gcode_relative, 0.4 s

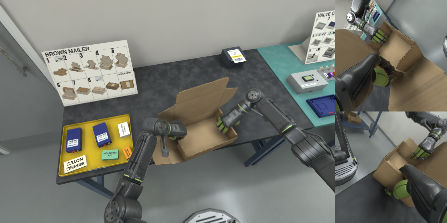R 544 -119 16, -4 12 -99, -32 94 13, 4, tips 20 34 124, 21 55 124, 4 52 121, -13 50 111, -25 48 107. L 547 135 55, 17 1 -98, -5 100 1, 0, tips 16 -38 124, 23 -50 125, 7 -49 126, -10 -43 56, -22 -42 51. Base. Camera 198 252 848, 53 -11 -84, -22 -97 -1

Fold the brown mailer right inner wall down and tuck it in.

T1 G91 G1 X3.3 Y1.2 Z8.2 A0.1 B-0.3 C0.4 S0.0
T1 M100 (thumb) 0.2 -1.3 -0.1
T1 M100 (index) 0.6 2.6 0.3
T1 M100 (middle) -0.2 1.1 0.5
T1 M100 (ring) -0.8 1.3 1.0
T2 G91 G1 X0.6 Y-0.8 Z-0.3
